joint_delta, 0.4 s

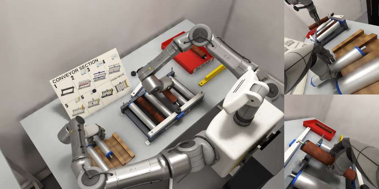R joints 116 16 -115 87 -74 94 -9, 532 -17 126, 16 -11 -98, 2 -99 12, 33, tips 14 24 134, 26 73 135, 7 74 135, -11 74 132. L joints 52 86 -63 94 133 -65 -82, 537 449 45, 0 -5 -100, -4 100 -5, 31, tips 14 -25 134, 25 -72 135, 6 -73 136, -12 -69 131. Torso joints 696. Base. Camera -102 595 1303, 47 -34 -82, -62 -79 -3

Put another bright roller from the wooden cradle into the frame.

R505503503502503505497486t505543482i497478492m499486495r500494498 L501499500501497503501485t499493498i499503500m500502499r500501500 B500500500
